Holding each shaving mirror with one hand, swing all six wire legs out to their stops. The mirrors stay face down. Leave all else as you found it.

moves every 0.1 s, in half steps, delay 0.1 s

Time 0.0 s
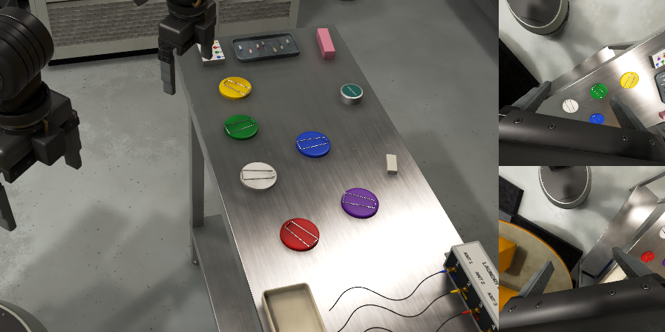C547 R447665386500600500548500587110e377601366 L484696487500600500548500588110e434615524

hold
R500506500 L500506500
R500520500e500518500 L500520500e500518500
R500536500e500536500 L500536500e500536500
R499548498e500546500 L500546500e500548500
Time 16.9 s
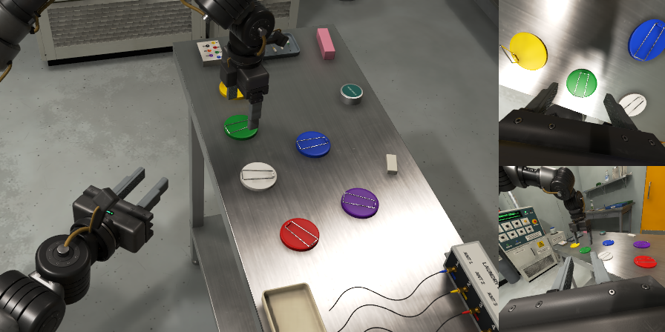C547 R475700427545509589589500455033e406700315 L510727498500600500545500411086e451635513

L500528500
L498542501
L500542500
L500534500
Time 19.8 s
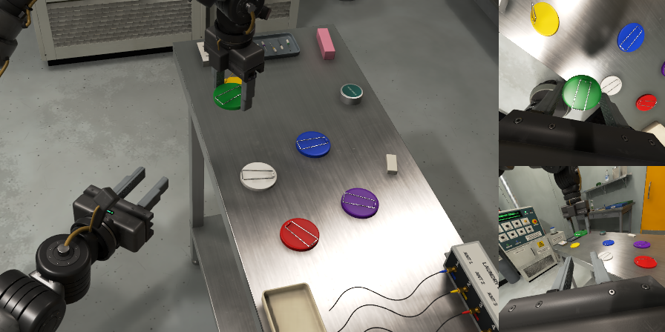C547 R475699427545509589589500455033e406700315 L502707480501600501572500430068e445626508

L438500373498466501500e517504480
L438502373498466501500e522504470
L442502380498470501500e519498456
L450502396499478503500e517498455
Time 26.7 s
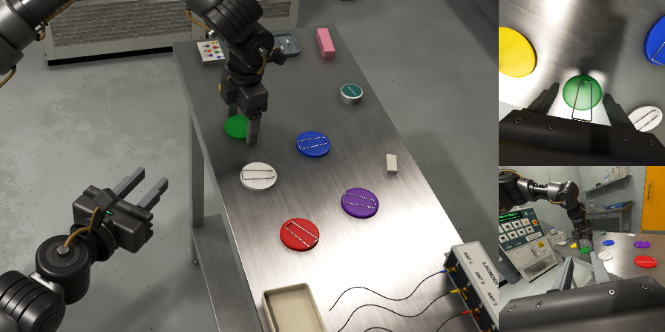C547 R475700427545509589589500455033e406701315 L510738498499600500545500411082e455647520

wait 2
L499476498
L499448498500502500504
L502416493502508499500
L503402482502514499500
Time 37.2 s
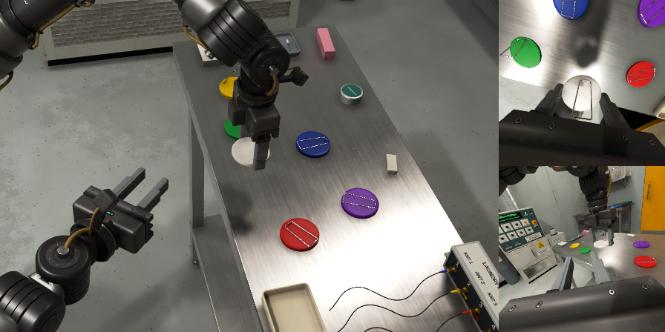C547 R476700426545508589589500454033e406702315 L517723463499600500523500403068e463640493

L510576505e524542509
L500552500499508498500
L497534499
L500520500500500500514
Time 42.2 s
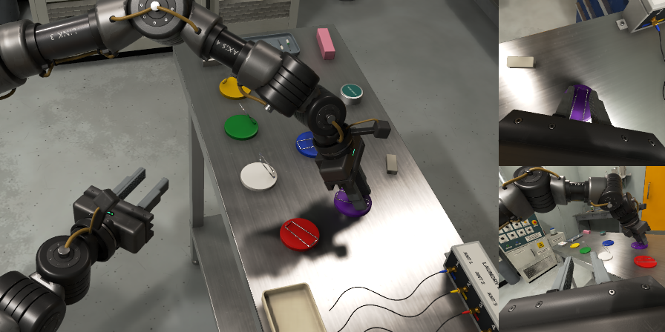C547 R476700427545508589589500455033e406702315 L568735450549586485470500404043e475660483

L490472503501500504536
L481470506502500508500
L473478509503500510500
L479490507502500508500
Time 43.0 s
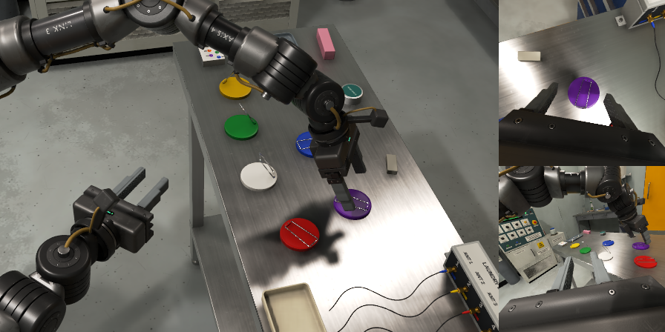C547 R476700427545508589589500455033e406702315 L563730452543589487470500404086e473655483

L501518491500508500500
L503536484500514500500
R500500500 L505542488
L504530494
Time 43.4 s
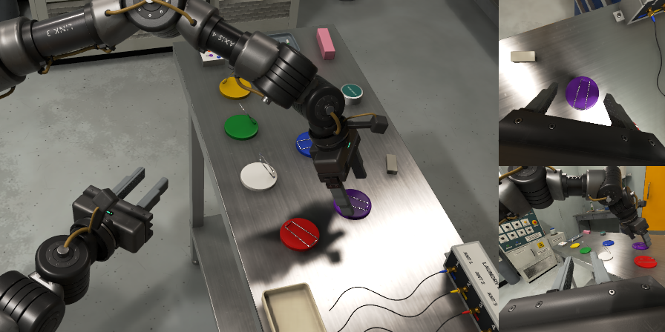C547 R476700427545508589589500455033e406702315 L564735450542589484465500406086e475659482

L501516497
hold
hold
L500500500500502500460
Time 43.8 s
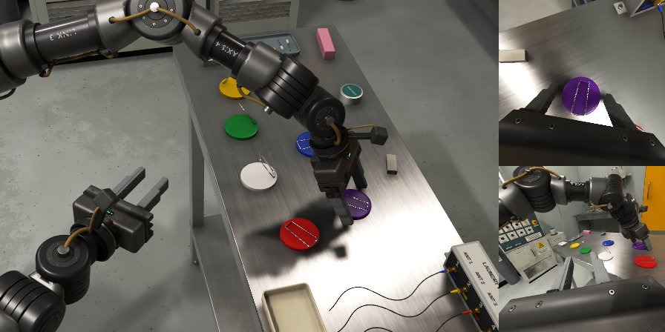C547 R475700427545508589589500455033e406702315 L564737450543589484465500406086e475660482

L500500500500502500460
L500500500500500500460
L500500500500500500460
L500500500500500500490
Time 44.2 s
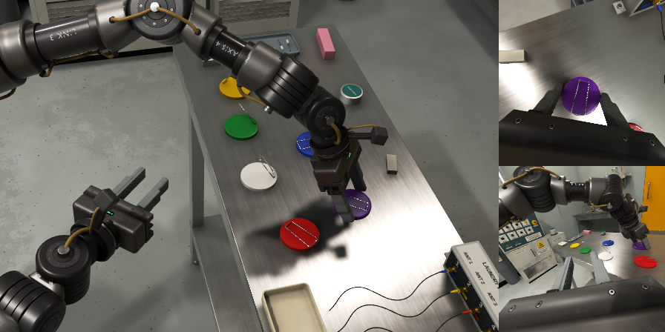C547 R476700427545508589589500455033e406702315 L564738450542589484464500407069e475660482

L500500500500500500490
L500500500500500500490
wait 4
R501498502498500501500 L494474502500498500500
R501496502494500502500 L489446504499494503500
R499492504493500504500 L472418505494482508500
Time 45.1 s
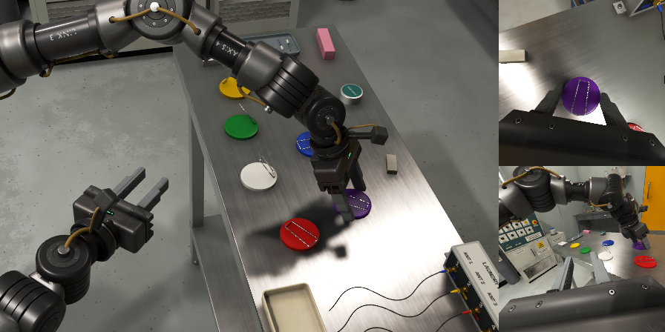C547 R476700427545509589589500455033e407700315 L564735450542589484465500406068e474657482

R499492504493500504500 L455408504492468515500
R501492504491502505500 L429418502490456520500e472442511
R503492501489502506500 L409438498490450522500e469448523
R503490503487500506500 L396464498490446522500
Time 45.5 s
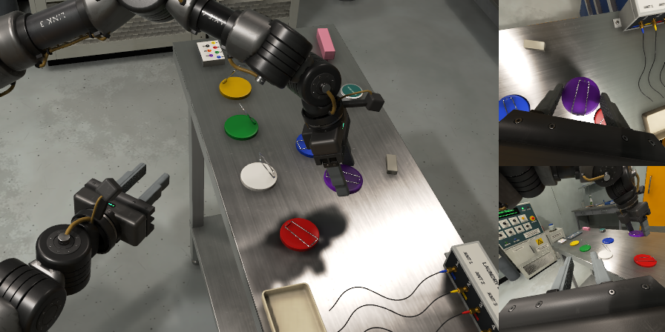C547 R476698428545516588589500454033e408694316 L553718450536592488489491401068e468646486

R502492506485500507500 L391478495493444523500
R502492506485500507500 L391484493495442523500
R502492506483500507500 L392484491495440523500
R503490503484500509500 L392486491496438520500
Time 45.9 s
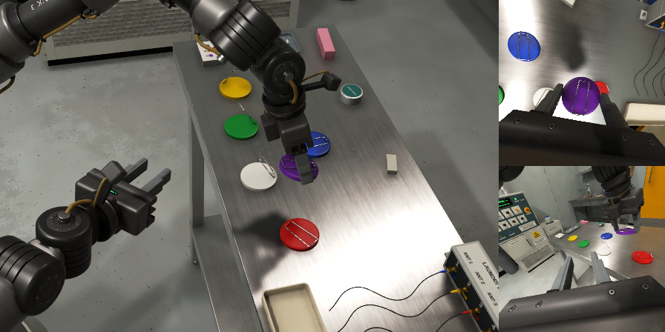C547 R477696429544527586589500454033e409685319 L531713449526596495529487405068e463639491

R501490504486500509500 L391486493498440520500
R501492504487500506500 L389486496500440519500e477470505
R501492504487500506500 L386484493501442516500e469460502
R501492504489500506500 L386484491503444516500e466458498
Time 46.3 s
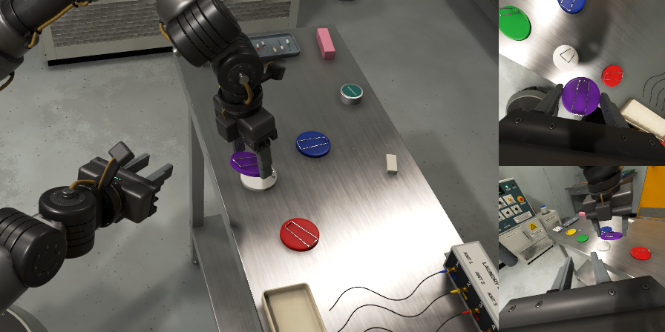C547 R477695430542537582589500454033e410676323 L509710448515599502567491426068e458633493

R499492504491500505500 L388482492504450513500
R501494504493500504500 L404486495504460511500
R503494501494500502500 L427490496502472508500e475472502
R503498501496500501500 L459496496501484504500e480476496
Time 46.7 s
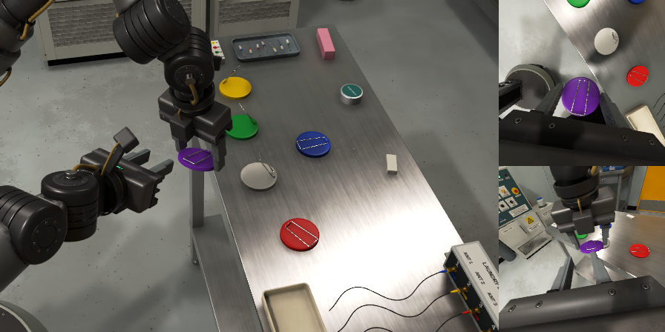C547 R477693430541544580589500454033e410671326 L489707446506600507587498451068e452627494

R500498500 L482498497
L496500499501500502500
hold
hold
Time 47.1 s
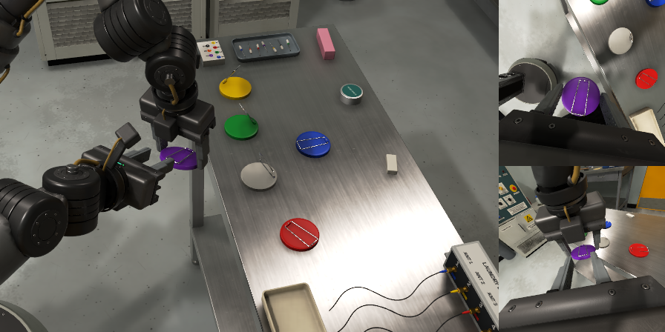C547 R478693430541545580589500454033e410671327 L485707446504600508589500455068e451625493

R509512520
R519522540
R525530551499500498500
R523528545
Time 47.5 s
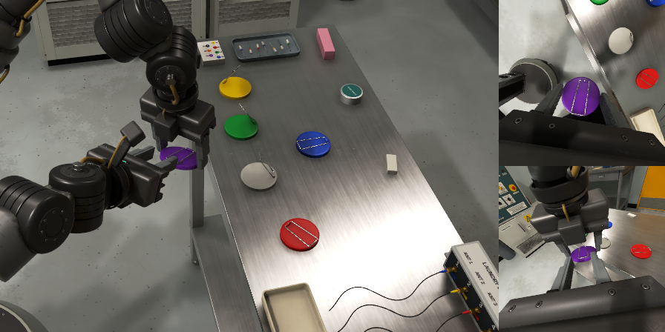C547 R480696436541545580589500455033e413673333 L485707446504600508589500455068e451625493

R512524525
R502520508
R499514498
hold
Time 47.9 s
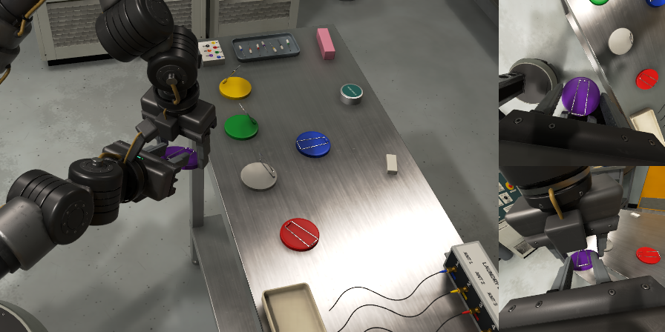C547 R482701440541545579589499454033e414675337 L485707446504600508589500455068e451625493

hold
R498502501498500501467 L500498500
hold
R499500498500500500500
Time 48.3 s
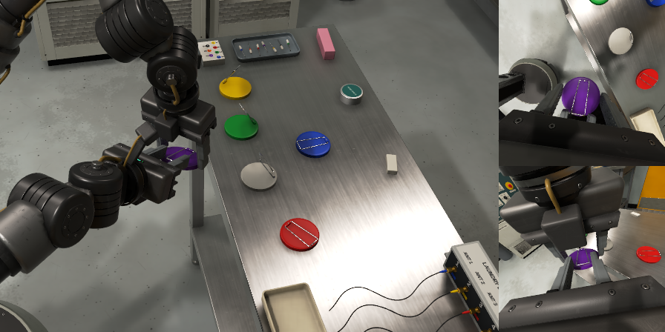C547 R482701440541545579589499454032e414675337 L485707446504600508589500455068e451625493

hold
hold
hold
R501490504506500498500
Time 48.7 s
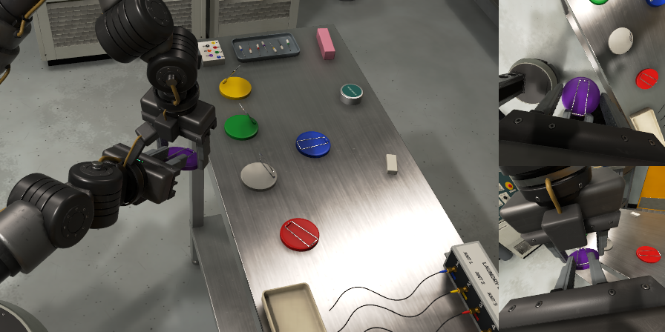C547 R482701440541545579589499454025e414676336 L485707446504600508589500455068e451625493

R503478510511500494500
R506472513520500489500
R506474513525500486500
R506478511529500484500
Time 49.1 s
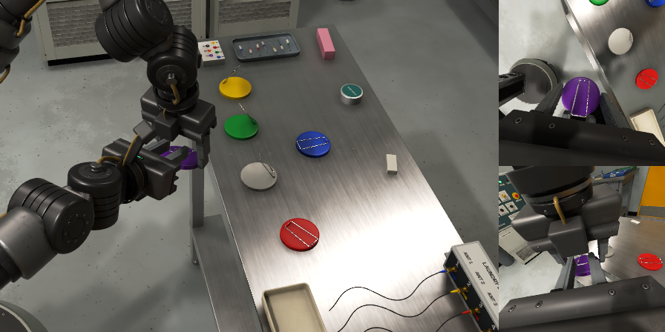C547 R483697442544533584589499454025e414681335 L485707446504600508589500455068e451625493

R506478513529500486500
R507482515529500486500
R507482517529500484500
R507486517529500484500
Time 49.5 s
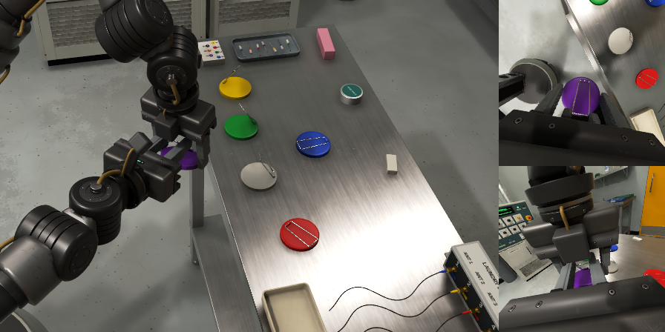C547 R485693445546511588589499454025e415693334 L485707446504600508589500454068e451625493

R507486517527500487500
R507490517525500488500
R507492517524500488500
R507494517516500491500
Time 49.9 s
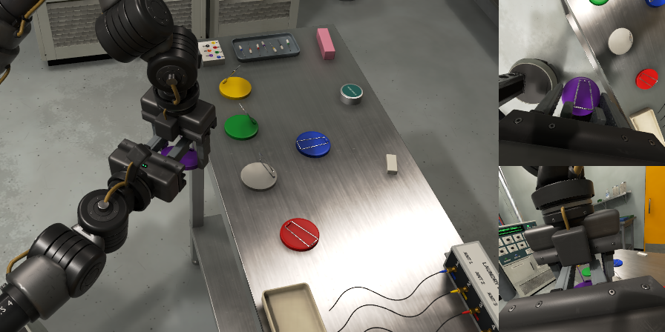C547 R486691448546491588589500454025e415705338 L485707446504600508589500455068e451625493

R507496517
R506496511
hold
hold
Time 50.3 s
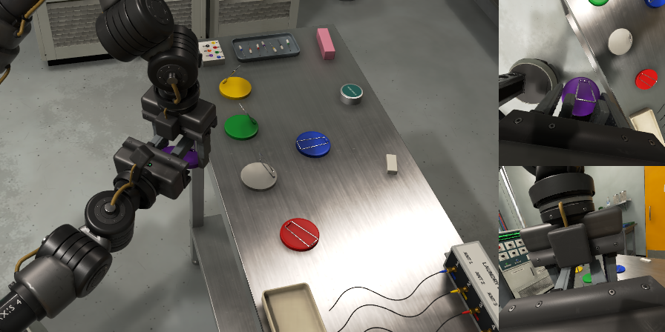C547 R487691450546488588589499454025e415706341 L485707446504600508589500455068e451625493

R501498504
hold
R501498504502500499510
R501496502502500499508
hold
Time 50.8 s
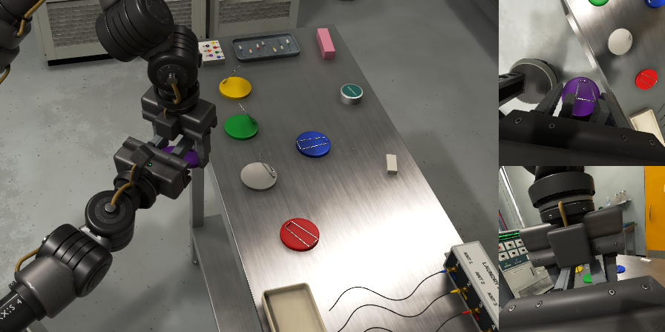C547 R488691450546487588589499454029e415706341 L485707446504600508589500455068e451625493

hold
R494500489
R484498471
R473498448497500503500 L513500500499504498500
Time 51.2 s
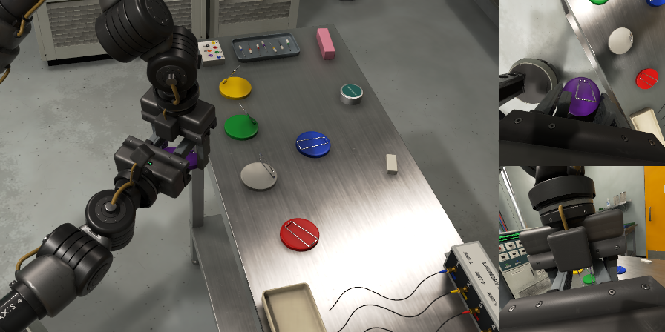C547 R487690449546487588589499454033e414707338 L485707446504600508589500455068e451625493

R466504433489500506500e480474420 L538504500499512496500
R462516428482498510500 L568508503498526494500
R465532429478498511500 L595514507498540492500
R470542438478498511500 L608516509496550489500
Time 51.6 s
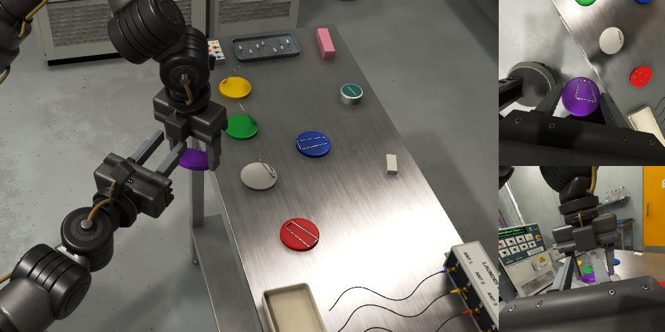C547 R480692436546497589589500454033e410701322 L495708446507600506582498443068e454627491

R476542451482498510500 L614514509497556484500e528532495
R483530468489498506500 L614512507498558482500e534540500
R491514486495500504500 L612514508500560481500e536546501
R497504497 L612514508502562480500e533542498
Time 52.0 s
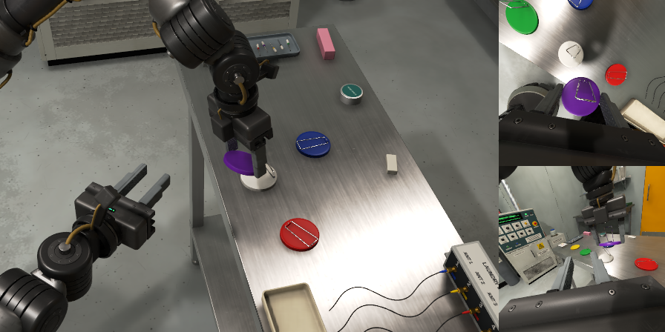C547 R476699427545508589589500454033e406699314 L518711448518598500554490416068e460634490

L609512507504562480500
L609512507505562477500
L609512507507560477500
L609522505509558476500
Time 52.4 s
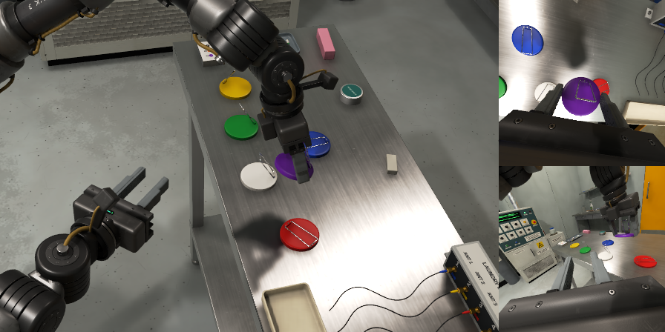C547 R476700427546509589589500454033e406699314 L540714450529595492512488401068e466641486

L608538503509556476500
L590558500509550476500
L566578497510542478500
L539578496505530484500
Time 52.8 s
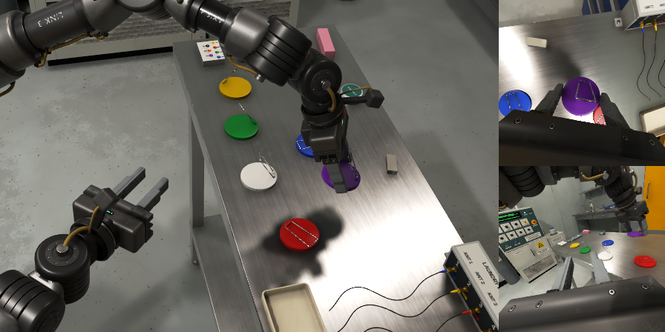C547 R476700427546509589589500454033e406699314 L560723451539591486474497403068e472652481

L520566496
L509546495
L505532496
L503518497502500499514
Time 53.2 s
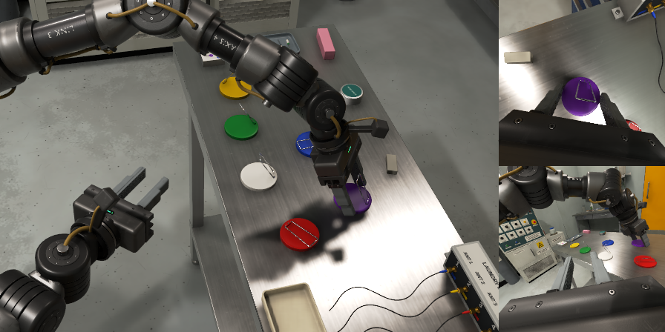C547 R476700427546509589589500454033e406699314 L564736450542589484465500406068e475659481

hold
hold
hold
hold
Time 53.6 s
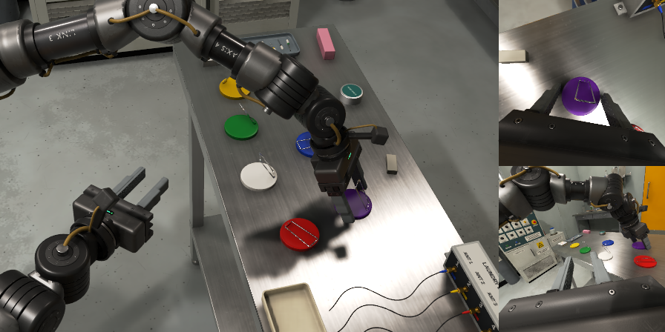C547 R476700427546509589589500454033e406699314 L564737450543589485465501406082e475659481

hold
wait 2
L494472502
L489444506498498501504
L480412517498486507500
